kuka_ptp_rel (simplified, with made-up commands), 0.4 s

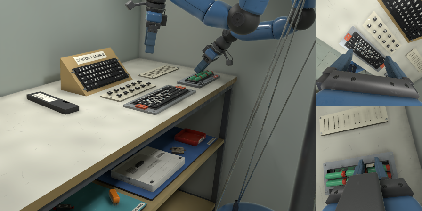R joints 22 -16 93 12 -43 -21, 429 -320 40, 57 -7 -82, -12 -99 1, 33. L joints -11 9 103 1 -106 -143, 502 132 205, 12 -4 -99, 43 -90 9, 94. Torso joints 845. Base. Camera -15 1369 443, 33 -89 -32, -93 -37 7

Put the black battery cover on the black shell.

R: PTP_REL {A1 -0.55, A2 -0.46, A3 4.68, A4 -2.43, A5 -4.85, A6 4.17}
R: GRIP(31.9)
